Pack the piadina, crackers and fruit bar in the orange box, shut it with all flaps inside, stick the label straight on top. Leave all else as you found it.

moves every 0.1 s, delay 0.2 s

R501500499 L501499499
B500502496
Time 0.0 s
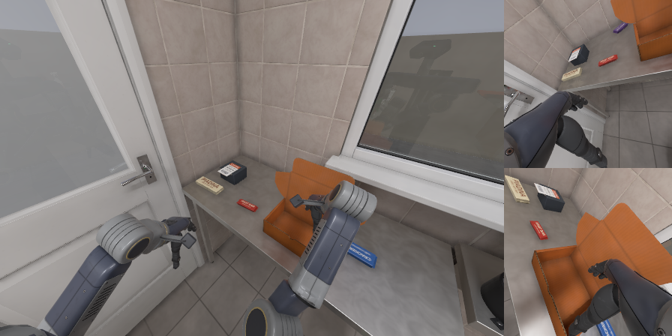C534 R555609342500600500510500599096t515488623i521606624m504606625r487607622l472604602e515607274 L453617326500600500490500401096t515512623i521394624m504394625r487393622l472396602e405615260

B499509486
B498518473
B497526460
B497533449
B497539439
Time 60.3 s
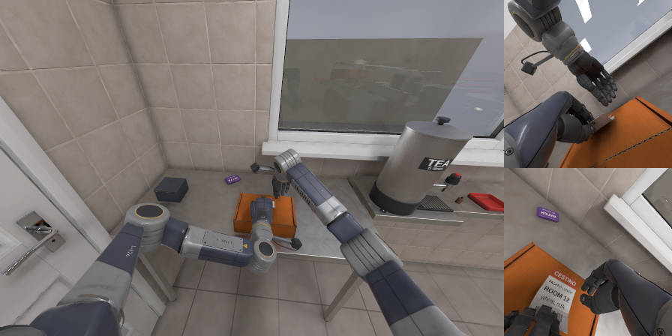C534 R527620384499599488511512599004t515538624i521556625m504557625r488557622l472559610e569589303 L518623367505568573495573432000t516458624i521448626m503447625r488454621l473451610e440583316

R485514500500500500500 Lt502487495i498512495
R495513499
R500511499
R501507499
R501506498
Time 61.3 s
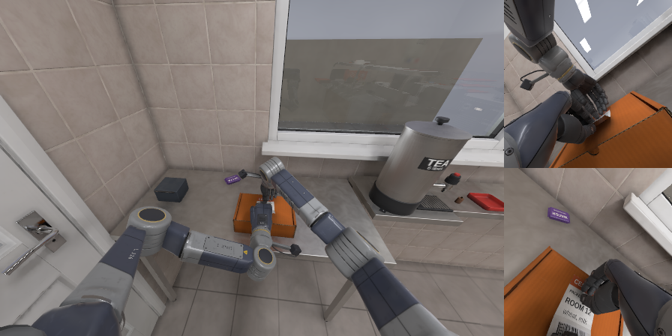C534 R520627386498599488511513599002t515538624i521554624m504556625r488557622l472559610e563590303 L518625366505568573495573432000t516459624i519448625m503448625r488452621l473451610e440585315

Ri500505502 L499501500
Ri500505502
hold
Ri500506502m500501501
hold
Lt500487495i498509496m501503498
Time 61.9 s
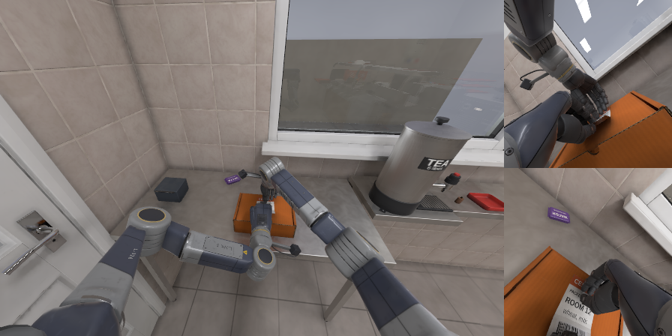C534 R520627386498599488511513599003t515538624i521555625m504556625r488557622l472559610e563590304 L518625366505568573495573432000t516459624i522449626m504448625r488453621l473451610e440585316

Ri501507502 L500499501t500494498i499504498m500501499r500501499
R500505499 Lt500501500i501500500m500499500r500499500
R500505500 L499498500t500502500i501498500m500498500r500498500l500498500
Rm500502501 L499498500t500503500i501497500m500497500r500497500l500496500
Ri501509503 L500498500t500504500i500496500m500496500r500496500l499495500
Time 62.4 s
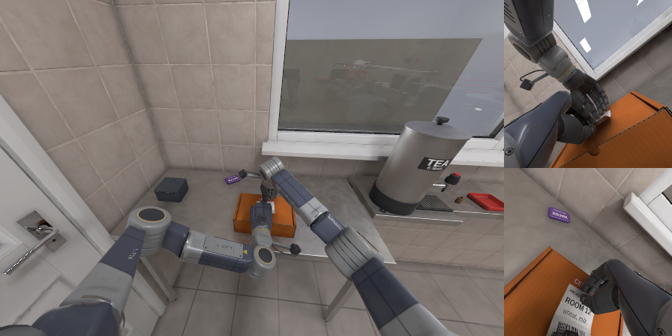C534 R520627386499599487511513599002t515538624i521554625m504555625r488557622l472559610e563590304 L518625366505568573495573432000t517461625i522448626m504447625r488452621l473451610e440585316

L500498500t499509500i500490500m500491500r500490500l499485501
Ri501510503m500503502 Lt499510499l500487500
Rm500503502 Lt498508499i499494500r500490500l501492499
Ri501511503 Lt498506499l501497499
R500505498i500512503m500504502 Lt498504500l500499500
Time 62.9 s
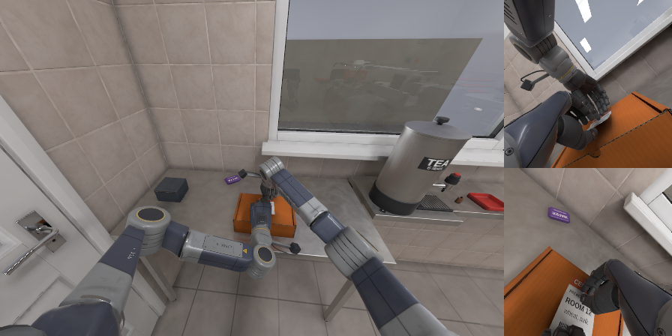C534 R520627386499599487511513599002t515538624i521554625m504555625r488557622l472559610e563590304 L518625366505568573495573432018t516470624i522437625m504437625r488441621l473436610e440584315

Lr499499501
Ri501512503m500505502 Lt499501501
Ri501512503 L500500499t501497501
Rm500504501 L500500499t501496500
L500500498t501496500
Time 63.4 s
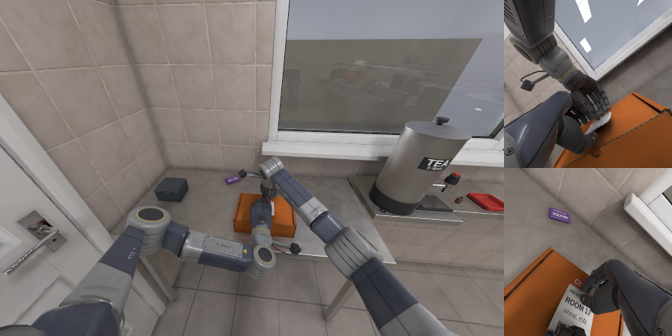C534 R519627386499599487511513599003t515538624i521556625m504556626r488557622l472559610e563590304 L518624366505568573495573432021t514473624i521437625m504437625r487437622l473435610e440584316

L500500497
Ri501512503m499503501 L499499496
L499498494
Rm499502501 L499498492
R501506498503500499500 L499497489
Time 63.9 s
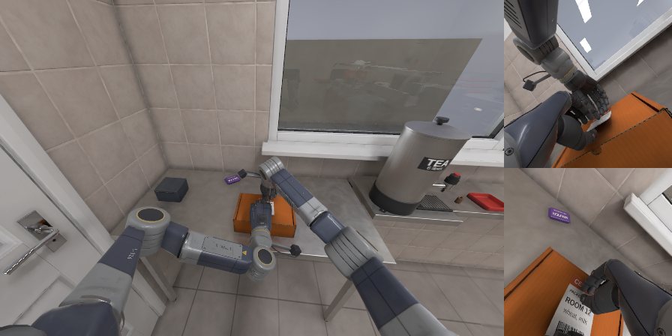C534 R519627386498599487511513599004t515537624i521555625m504558625r488557622l472559610e563590304 L518624364505568573495573432017t515469624i521437625m504437625r487437622l473435610e439585316

R501506497508500499500i501513503 L498496487e500498501
R501507496510500498500m500501501 L499496488
R501507497510501498500 L499496491
R501507498506501499500e507507495 L499498495
hold
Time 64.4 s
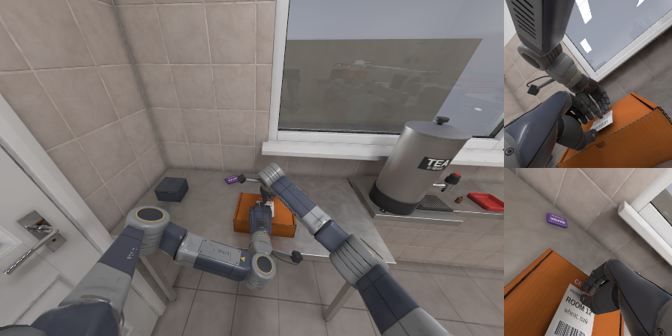C534 R519627386500600502511498599005t515537624i521557626m504557626r488557622l472559610e567596301 L517622358505568573495573432017t515469624i521437625m504437625r487437622l473435610e439584316

Ri501509502
Rm501500500
Ri501508502
Ri500507502m501499500
R500500500500500500500m500499500
Rt501499500i500506501
hold
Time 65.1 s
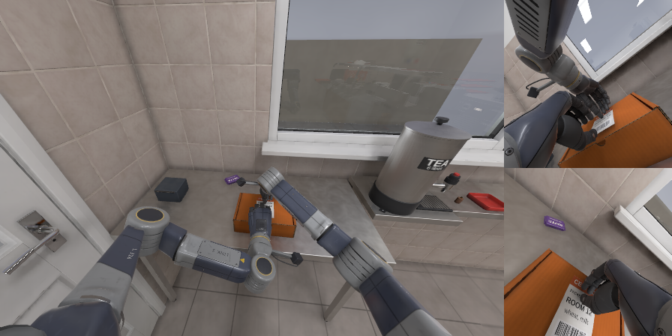C534 R519627386500600504512496599006t515537624i521559626m505557626r488557622l472559610e568596301 L517622358505568573495573432017t515469624i521437625m504437625r487437622l473435610e439584316

Ri500502500
Rt500501500i500501500
R500499499500500500500i500499500
Ri500498500
Ri500497499
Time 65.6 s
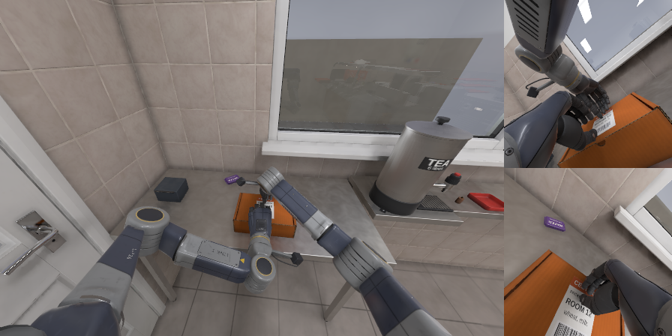C534 R519627385500600504512496599007t516537624i521562627m504557626r488557622l472559610e568596300 L517622357505568573495573432017t515469624i521437625m504437625r487437622l473435610e439584315

Ri500496499
Rt500497500i500499499m500502499r500502500l500503500 L500499498t500503500i500497500m500497500r500497500l500497500
Rt499489500i500508499m500510499r500509500l500510500 L496493493t500512500i500489500m500489500r500490500l500489500
Rt500481500i500517500m500518500r500518500l500517500 L489486486t500511500r500489500
R501502495t500475500i500523500m500521500r500523500l501520501 L477481486498500500500l500492500
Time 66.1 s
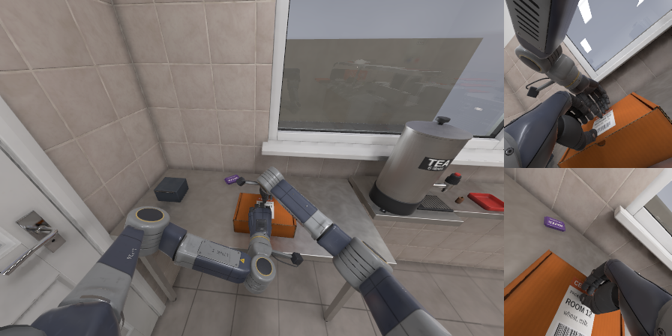C534 R519627385500600504512496599007t515536624i521559626m504558625r488559622l472561610e568596300 L517622357505568573495573432021t515471624i521435625m504435625r487435622l473433610e438584315

R501506490500500499500t500473500i500526500m500522501r500525500l498524498 L466479490496501501500e463481494
R500506489t500474500i500523500m500524500r500520500l500522495 L458481495494501501500e453475489
R499506489t499475499r500516499 L454484499492501500500e447474481
R499506491t500480497l501507497 L453486502492501500500e446470475
R500505491t500488497m500504500 L454486503492501501500
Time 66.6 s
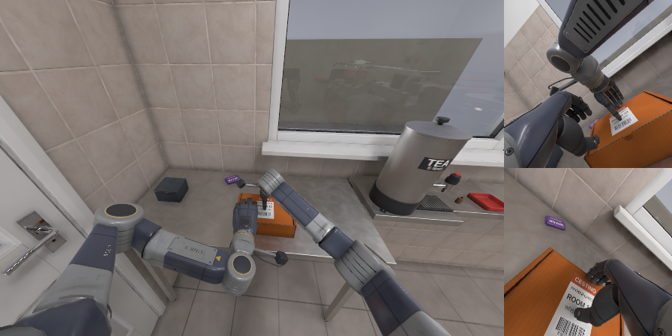C534 R519628383501600504512496599077t515502625i521595626m504593626r488593622l472595607e569598299 L500612352505573568493568427039t515481624i521426625m504426625r487426622l473423610e417574310

R500504491m500502500 L455485502492501501500
R500504492t500499500i500501500l500503499e500502499 L455485502492502501500e456464456
R500504492t500512503i500497500m500495500l499500500 L461487501493502500500e467463459
R500503493t500521504i500493501m500492501 L470490501495501500500
R500503494t501524503i499491501m500491501 L483494500497500500500
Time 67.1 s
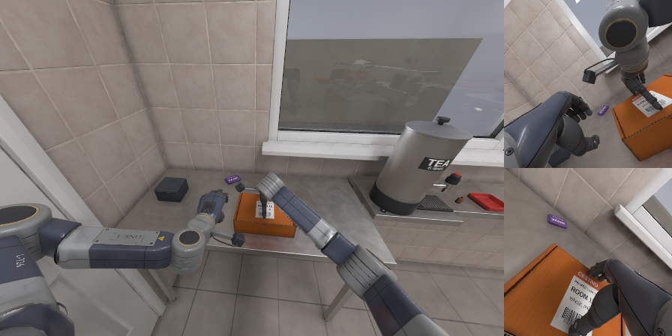C534 R519628379501600505512495599096t515487623i521599626m504603624r488599621l472601604e571600297 L475605353506583556490556418039t515481624i521426625m504426625r487425622l473423610e393555289

Rt501519503m500493501r500495500l500497501 L494497500
R501499499500500500500t501513501i500497500m500497500r500500501l500503499
R502492500t501507500i500501500m500501500r500501500
R507479498t500491498i501508499m500504500
R515466495m500504500
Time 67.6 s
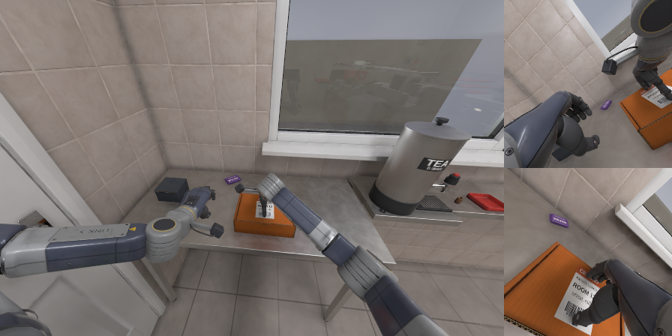C534 R519627378501600504512496599070t515507626i521590626m504594625r488597622l473595607e571600298 L468603354507585552490553416039t515481624i521426625m504426625r487425622l473423610e389552284

R528465491500500500500i500505499
R540472488498500500500
R546476488e528497493
R546477488498500501500e529496492
R545477488
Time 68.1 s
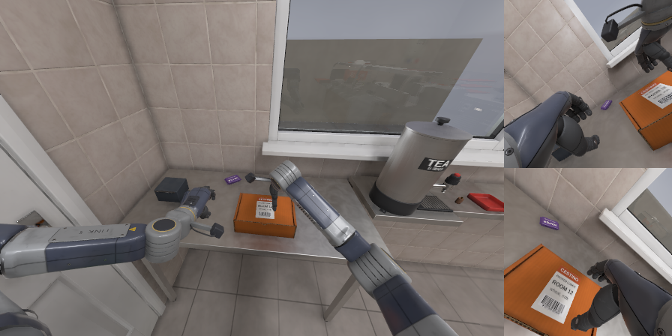C534 R533612374501600503512497599087t515496624i521598625m504598625r488599621l473598606e581597296 L468603354506585553490553416039t515481624i521426625m504426625r487425622l473423610e389552284

R543477488498500500500
R535482490
R524488493
R512493496
R504497498
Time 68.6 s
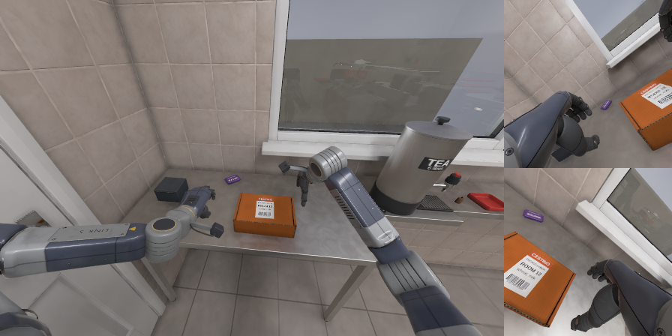C534 R554601368500600501512499599088t515495624i521598625m504598625r488599621l473598606e592595292 L468603354506585553490553416039t515481624i521426625m504426625r487425622l473423610e389552284

hold
hold
hold
hold
L501499498
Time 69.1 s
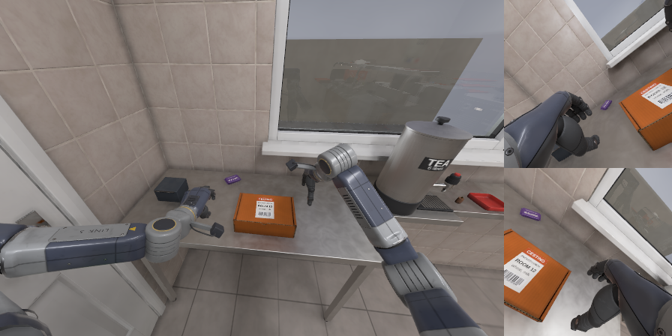C534 R556600367500600500512499599088t515495624i521598625m504598625r488599621l473598606e593595291 L468603354506585552490553416039t515481624i521426625m504426625r487425622l473423610e389552284

hold
hold
hold
hold
hold
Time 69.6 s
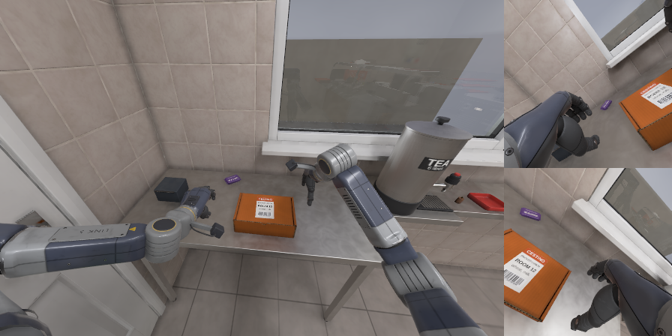C534 R556600367500600500512500599088t515495624i521598625m504598625r488599621l473598606e592595291 L468603353506585552490553416039t515481624i521426625m504426625r487425622l473423610e389552284

done
